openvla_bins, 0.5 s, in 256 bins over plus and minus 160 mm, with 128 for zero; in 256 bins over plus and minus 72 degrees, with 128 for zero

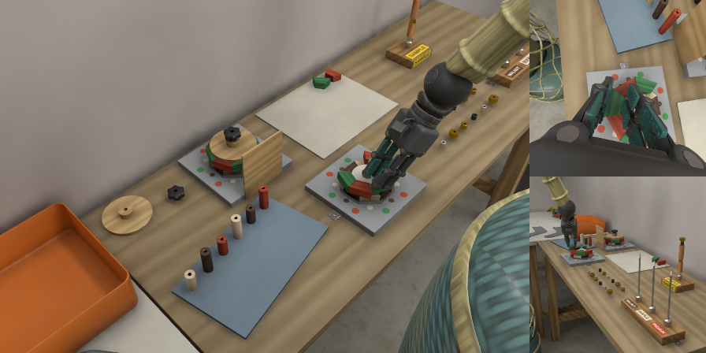R 243 -2 1066, -44 74 50, -37 -66 65, 25. Camera 865, -2 -70 -71

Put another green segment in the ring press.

128 133 136 128 128 128 44
